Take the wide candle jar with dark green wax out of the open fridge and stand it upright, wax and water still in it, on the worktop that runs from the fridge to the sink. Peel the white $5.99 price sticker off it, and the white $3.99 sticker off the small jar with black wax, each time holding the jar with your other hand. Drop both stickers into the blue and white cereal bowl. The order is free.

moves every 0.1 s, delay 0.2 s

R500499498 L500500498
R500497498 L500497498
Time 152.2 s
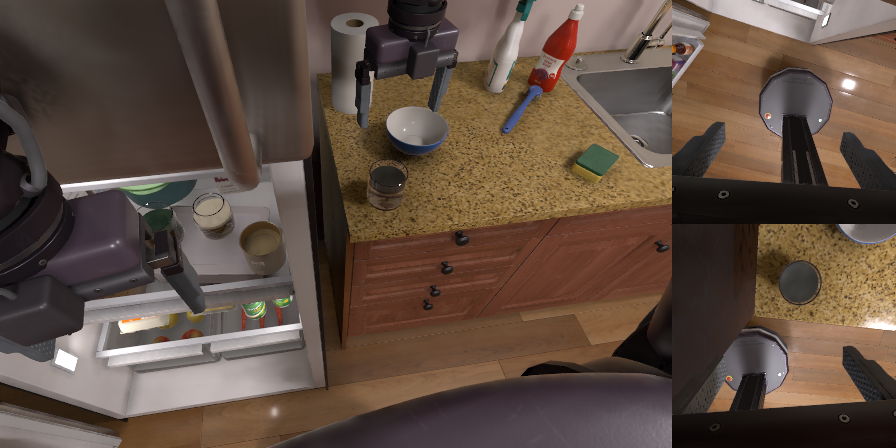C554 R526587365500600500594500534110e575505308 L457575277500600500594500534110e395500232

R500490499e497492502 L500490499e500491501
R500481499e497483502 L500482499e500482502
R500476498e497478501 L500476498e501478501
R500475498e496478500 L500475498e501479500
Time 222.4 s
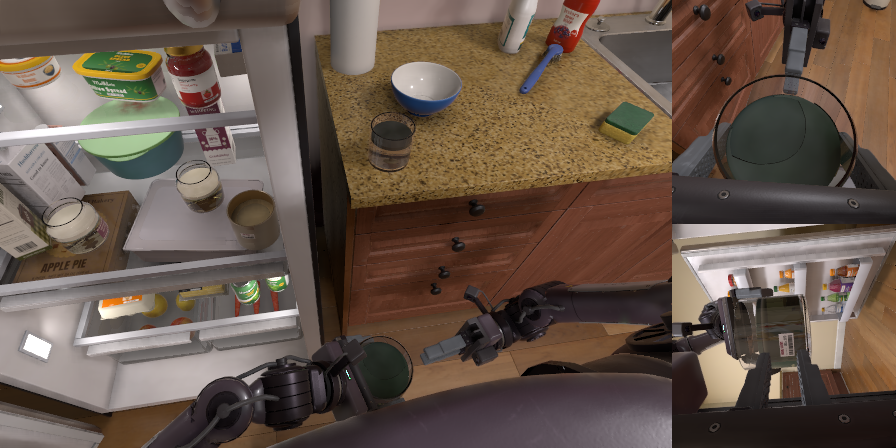C554 R542669297405500467500600500024e610586287 L523664291570565531541500409103e415620219

R500482499e499483501 L499480499e499482501
R500477499e500479500 L499476498e499479501
R499473499e503475499 L499471498e499479501
R499475499e502477499 L499474499e500480501
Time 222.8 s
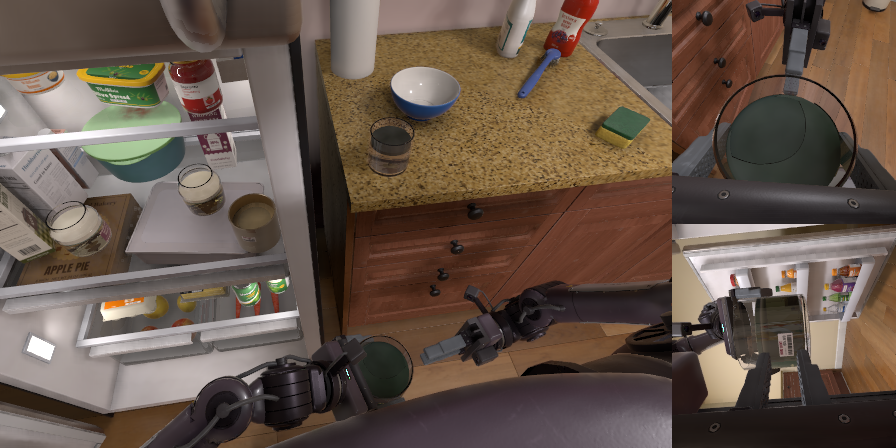C554 R542669297405500467500600500024e611584286 L523664291570565531541500409103e415618220

R500478499e500480500 L499477499501500499500e500480501
R499480499e499482501 L499479499e500480500
R499480498e499481501 L499478499e500480501
R500480498e499482501 L499479498e501480501
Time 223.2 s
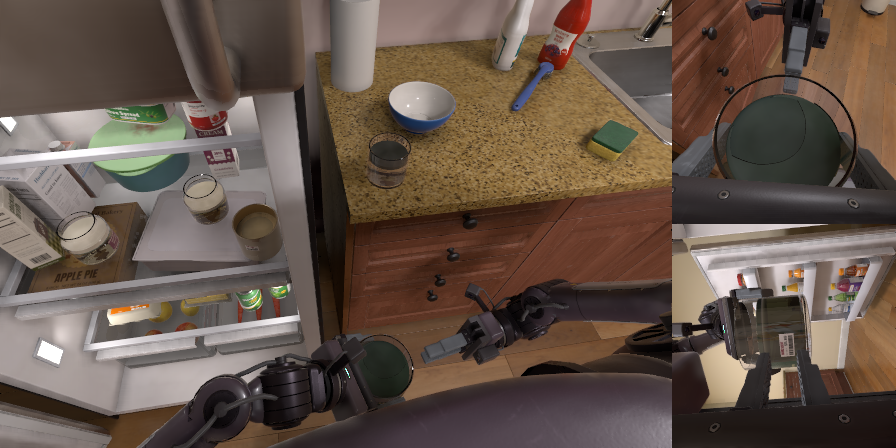C554 R542667297405500467500600500024e612583286 L523662291570564531541500409103e414618220

R500481499e498482501 L499479498e501480501
R499480499e499481501 L499478498e501480501
R499479499e499481501 L499478499e501480501
R500480499e499481501 L499479499e501480501
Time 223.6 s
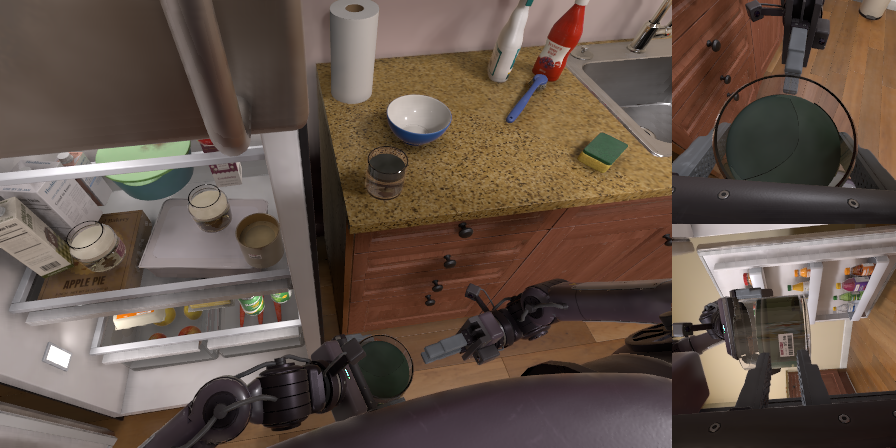C554 R542668297405500467500600500024e611584286 L523663291570564531541500409103e414618219

R500484498e497484501 L499483499e501480501
R499490499e496490502 L500489498e501485501
R499496499e497497501 Le502494501
hold
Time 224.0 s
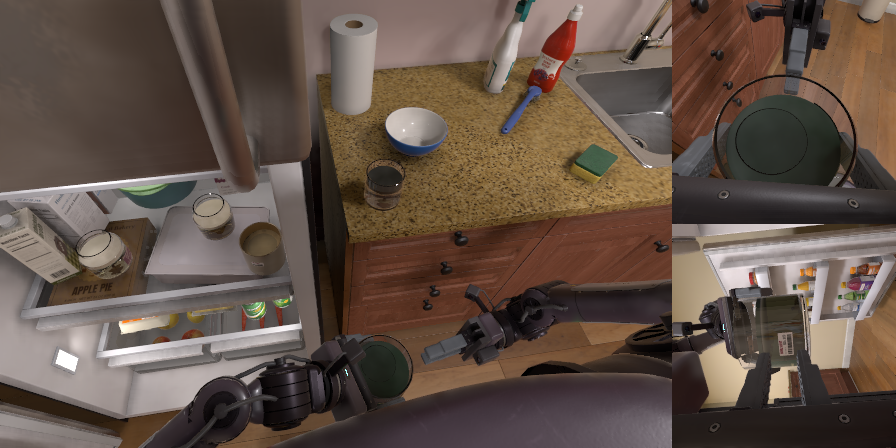C554 R542669297405500467500600500024e610585287 L523664291570564532541500409103e414619219

hold
L499496499
hold
R496499497
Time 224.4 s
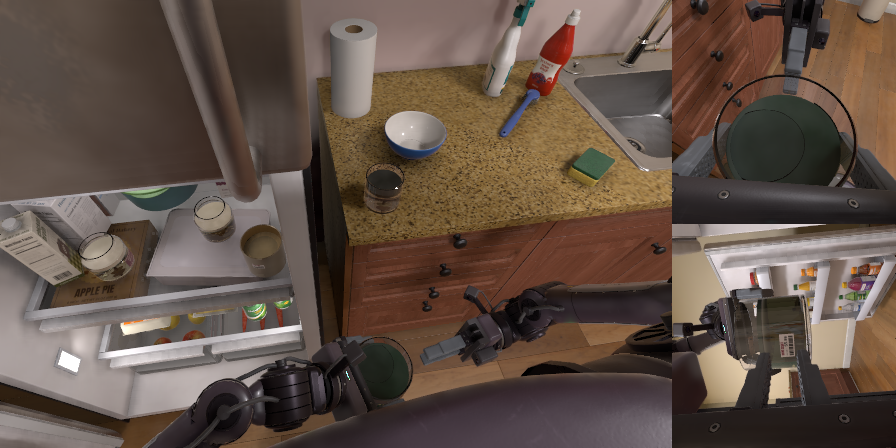C554 R542669297405500467500600500024e610586287 L523665291570564531541500409103e415619219

R489500495
R483501493500501500500
R482501492
R485501493
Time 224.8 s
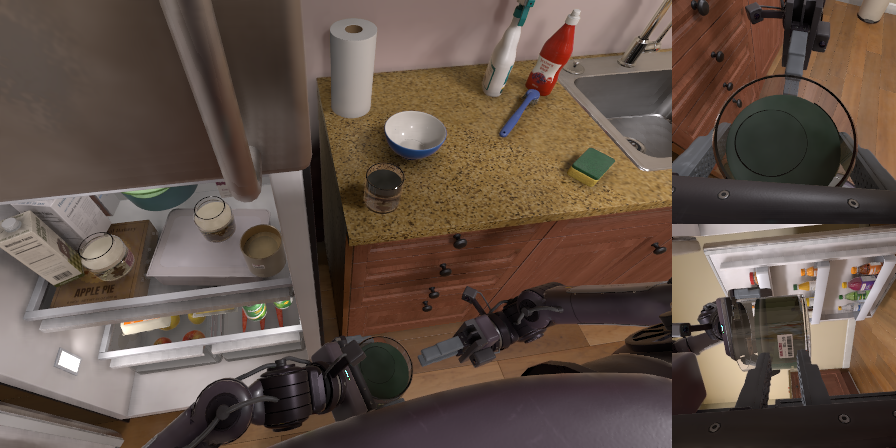C554 R539669296405500468500600500024e610587286 L523664291570564532541500409103e415619219

R489500495
R493499497
R494499497
R494499497
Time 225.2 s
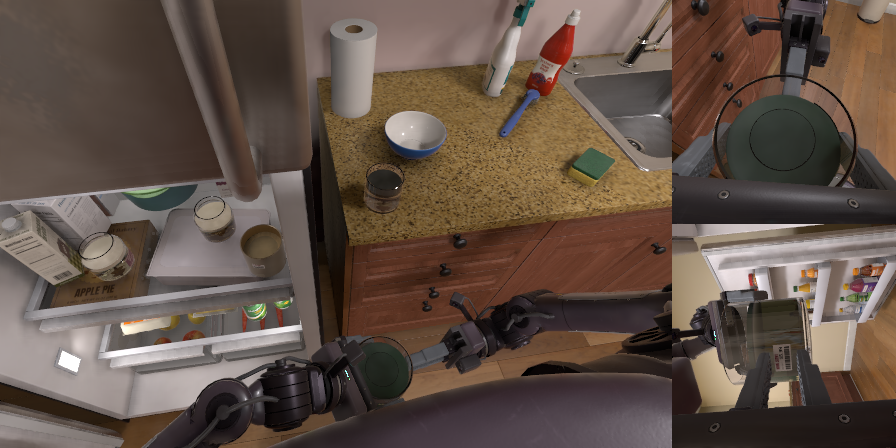C554 R533670294405500468500600500024e610589285 L523664291570564532541500409103e415619219

R496499497
hold
hold
R497499498500500500497
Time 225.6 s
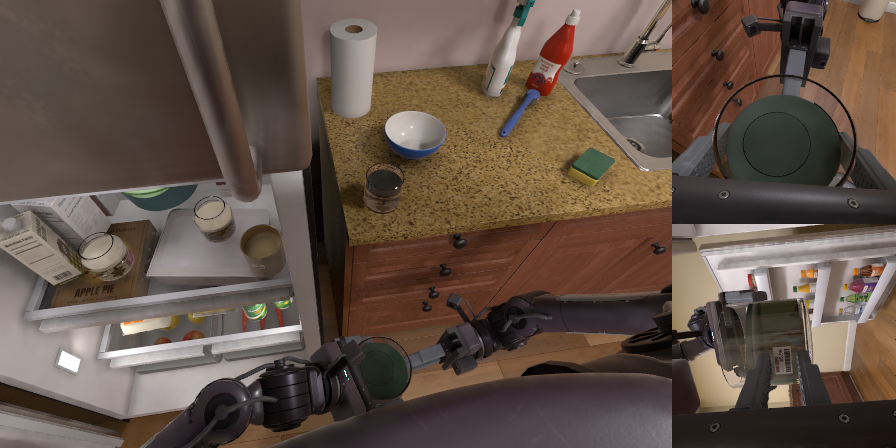C554 R532670294405500468500600500024e610589284 L522664291570565531541500409103e414619219

hold
hold
hold
hold
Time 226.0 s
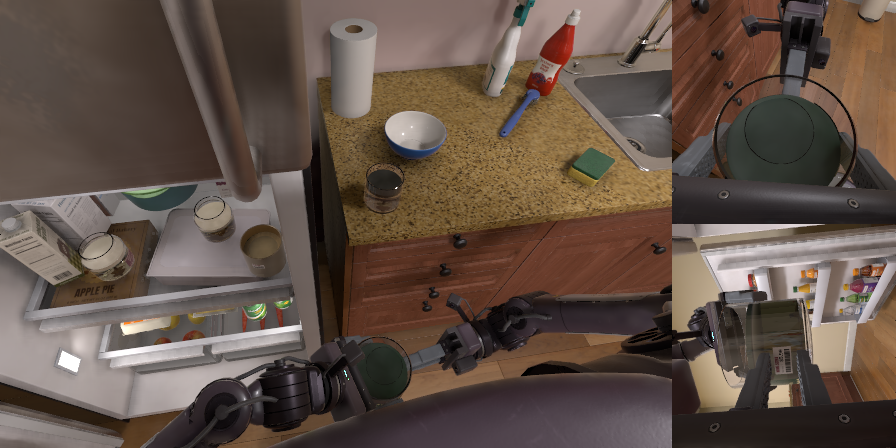C554 R532670294405500468500600500024e610589284 L522665291569565531541500409103e414619219

R498499497500500500497
hold
R498499498500500500497
hold
